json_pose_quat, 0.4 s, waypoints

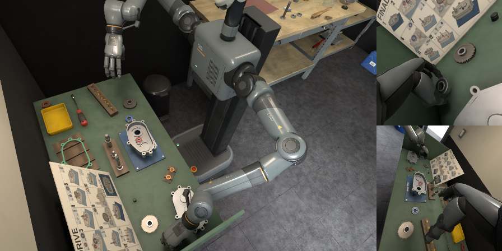R 467 -189 1107, 1 -1 -100, 57 82 0, 96, tips 17 -13 122, 29 106 123, 6 107 125, -18 107 121. L 573 512 852, 3 21 -98, -100 -2 -3, 26, tips 16 -16 123, 26 -73 125, 6 -44 68, -13 -40 61. Base. Camera 678 600 1807, -37 -44 -82, -85 52 10
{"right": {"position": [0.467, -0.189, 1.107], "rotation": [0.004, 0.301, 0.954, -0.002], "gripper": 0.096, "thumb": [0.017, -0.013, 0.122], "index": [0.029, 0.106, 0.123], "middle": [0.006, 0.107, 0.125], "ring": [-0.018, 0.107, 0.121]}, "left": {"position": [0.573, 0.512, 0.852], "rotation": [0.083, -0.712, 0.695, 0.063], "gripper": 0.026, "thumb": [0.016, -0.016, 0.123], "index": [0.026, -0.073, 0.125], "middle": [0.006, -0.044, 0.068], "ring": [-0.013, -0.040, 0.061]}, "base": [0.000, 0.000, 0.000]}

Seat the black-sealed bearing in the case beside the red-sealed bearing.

{"right": {"index": [0.029, 0.106, 0.124]}, "left": {"position": [0.573, 0.511, 0.875], "gripper": 0.011, "thumb": [0.018, -0.029, 0.121], "index": [0.025, -0.060, 0.122], "middle": [0.006, -0.044, 0.065], "ring": [-0.013, -0.041, 0.058]}, "base": [0.000, 0.000, 0.001]}
